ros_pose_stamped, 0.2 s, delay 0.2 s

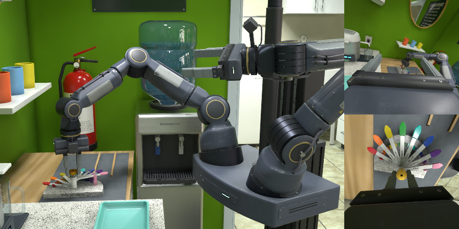R 569 -295 94, 0 0 -100, -100 8 0, 28. L 356 160 500, 69 -72 -7, -67 -68 29, 110. Base. Camera 834 985 600, -44 -87 -24, -89 45 0
right_pose: {position: {x: 0.5694, y: -0.2955, z: 0.0936}, orientation: {x: 0.678, y: -0.735, z: -0.001, w: 0.000}}
right_gripper: {position: 0.0278}
left_pose: {position: {x: 0.3560, y: 0.1598, z: 0.4996}, orientation: {x: 0.708, y: -0.184, z: 0.582, w: 0.356}}
left_gripper: {position: 0.1100}
base: {forward: 0.0000, left: 0.0000, turn_left: 0.000}

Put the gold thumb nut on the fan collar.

right_pose: {position: {x: 0.5701, y: -0.2956, z: 0.0887}, orientation: {x: 0.678, y: -0.735, z: -0.001, w: 0.000}}
right_gripper: {position: 0.0000}
left_pose: {position: {x: 0.3561, y: 0.1597, z: 0.4996}, orientation: {x: 0.708, y: -0.184, z: 0.582, w: 0.356}}
base: {forward: 0.0002, left: -0.0001, turn_left: 0.000}
